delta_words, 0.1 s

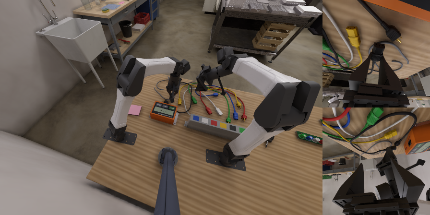R 233 485 478, -61 72 33, -42 6 -91, 75. L 75 580 485, 6 96 26, -96 -2 27, 25. Camera 632, 0 84 55, 100 0 0

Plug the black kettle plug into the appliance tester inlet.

R right 0 tipaway 0 L left 5 down 7 near 20 tipnear 1 cw 2 tipleft 1 close 10
